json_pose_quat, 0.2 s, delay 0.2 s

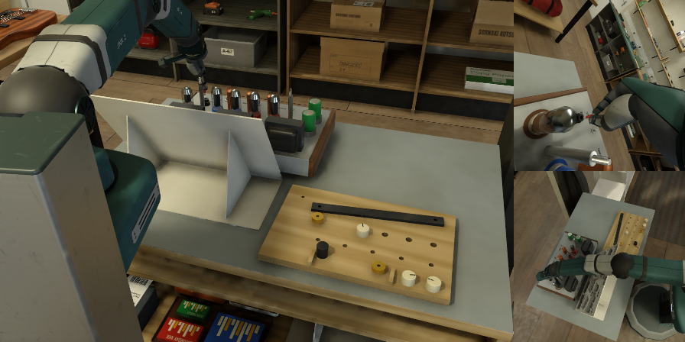R 835 10 132, 9 -23 -97, 95 32 1, 0, tips 15 38 124, 16 55 126, 6 44 66. Base. Camera -436 -345 767, 80 13 -59, 14 -99 -3
{"arm": {"position": [0.835, 0.010, 0.132], "rotation": [0.104, 0.581, 0.805, -0.067], "gripper": 0.000, "thumb": [0.015, 0.038, 0.124], "index": [0.016, 0.055, 0.126], "middle": [0.006, 0.044, 0.066]}, "base": [0.000, 0.000, 0.000]}

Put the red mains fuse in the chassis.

{"arm": {"position": [0.836, 0.010, 0.129], "rotation": [0.103, 0.584, 0.802, -0.064], "thumb": [0.016, 0.044, 0.122], "index": [0.017, 0.048, 0.124]}}
